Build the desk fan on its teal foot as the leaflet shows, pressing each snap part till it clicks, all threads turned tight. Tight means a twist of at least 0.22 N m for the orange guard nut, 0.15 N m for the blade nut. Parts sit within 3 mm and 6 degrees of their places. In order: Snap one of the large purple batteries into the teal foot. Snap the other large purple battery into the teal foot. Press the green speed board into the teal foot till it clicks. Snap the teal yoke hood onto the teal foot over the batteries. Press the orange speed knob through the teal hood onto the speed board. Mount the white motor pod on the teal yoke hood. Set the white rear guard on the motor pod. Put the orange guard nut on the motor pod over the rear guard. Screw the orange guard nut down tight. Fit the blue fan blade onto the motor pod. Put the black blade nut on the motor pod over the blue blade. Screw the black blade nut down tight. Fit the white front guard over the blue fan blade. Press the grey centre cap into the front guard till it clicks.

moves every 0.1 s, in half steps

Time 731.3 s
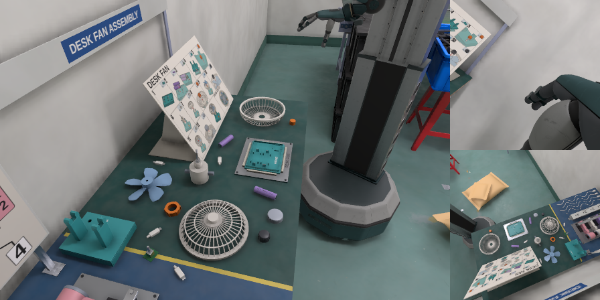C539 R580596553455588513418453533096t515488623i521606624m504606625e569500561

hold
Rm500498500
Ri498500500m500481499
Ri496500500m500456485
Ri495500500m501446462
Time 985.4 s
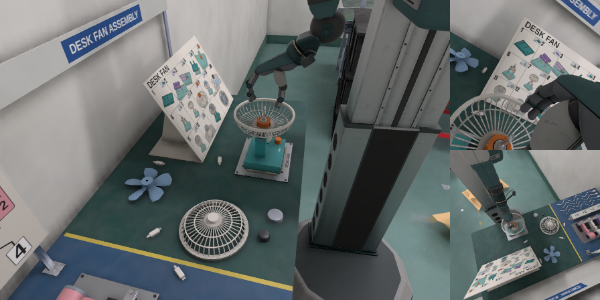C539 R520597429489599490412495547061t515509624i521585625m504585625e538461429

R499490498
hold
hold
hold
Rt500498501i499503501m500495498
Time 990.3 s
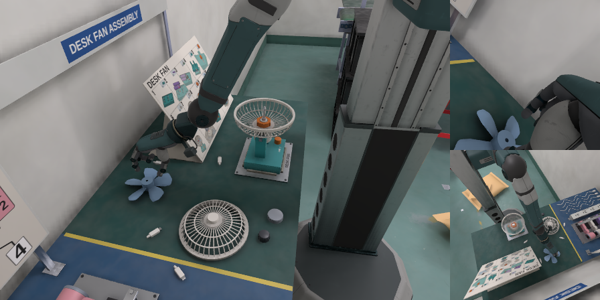C539 R438633398473596498404473502030t515516624i515578625m506544575e528517403

R496498495542464502500
R496500495544464503500
R496502495544464503500
R499502496544464503500
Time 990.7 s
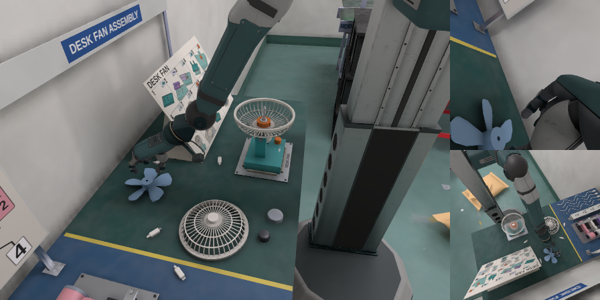C539 R437633398468592522409476467030t515516624i515578625m506544575e529518402

R499502496544466503500
R497504497544466503500
R499506498544466503500
R499506498544466503500
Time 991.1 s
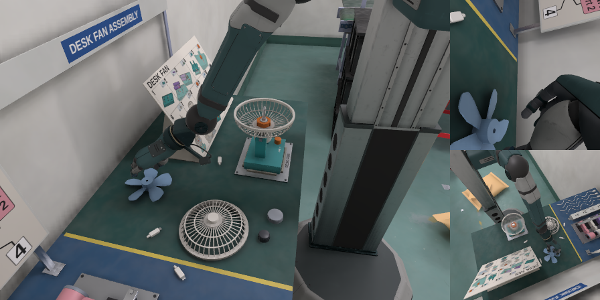C539 R436634399457581541422489439030t515516624i515578625m506544575e529519400

R499506498545466505500
R499506498545466505500
R499508498542468504500
R500504500528480503500
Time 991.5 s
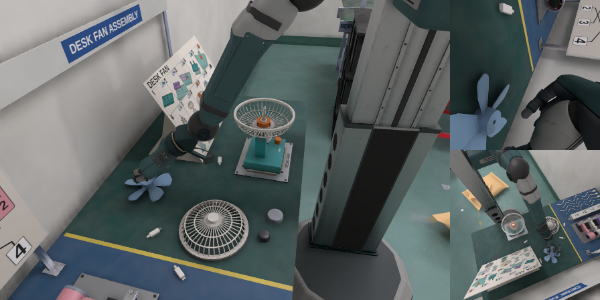C539 R435635399443564552438509422030t515516624i515578625m506544575e530522399

hold
R500500500
hold
R500500500496504498500t500497500i500503500
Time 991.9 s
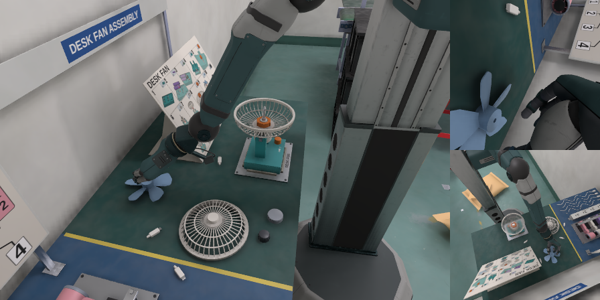C539 R435635399442563553439511421030t515516624i515578625m506544575e530523399

R500500500480514498500
R500500500462528497500t500498500i500502500
R501498502453534497500
R501498502453534497500
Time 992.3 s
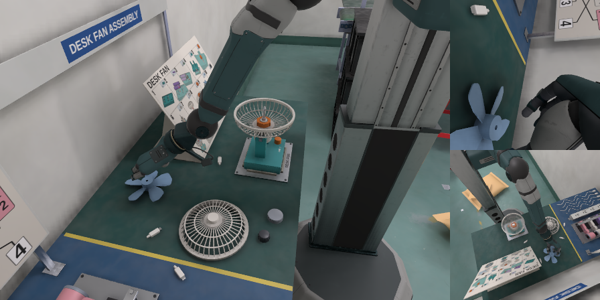C539 R436635399455578544424492435034t515513624i515580625m506544575e530522399

R502500499453534497500
R503500500453536497500
R501500502455536498500
R501502502455536498500
